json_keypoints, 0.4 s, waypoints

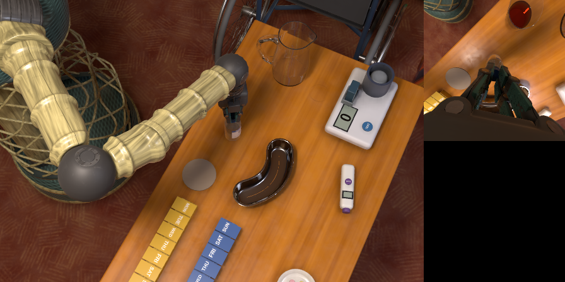R 555 -489 899, 0 -1 -100, 99 -17 1, 13. Camera 325 -1213 2389, 9 40 -91, 95 -30 -4
{"arm": {"points": [554.7, -488.3, 1018.6, 539.1, -486.2, 898.5, 571.4, -491.8, 898.7]}}

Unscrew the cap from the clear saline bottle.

{"arm": {"points": [552.8, -492.4, 990.6, 535.9, -492.6, 870.6, 568.7, -491.5, 870.5]}}
